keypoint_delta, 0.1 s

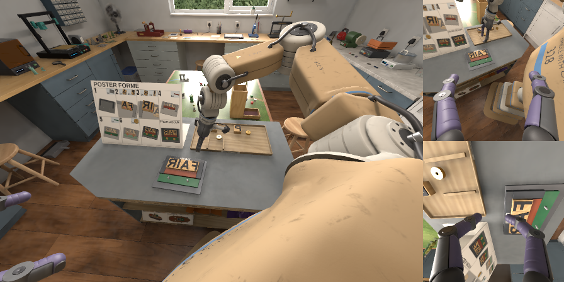R -44 447 404, -21 97 11, -24 5 -97, 43, tips 0 -30 146, 0 30 147. L -227 200 42, 49 63 61, 84 -16 -51, 126, tips 0 75 146, 0 -74 147. Base. Head -42 47. Camera 546, 0 73 68, 100 0 0

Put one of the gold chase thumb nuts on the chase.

R523503549522504497515503490t500499500i500500500 L500500500 B500500500
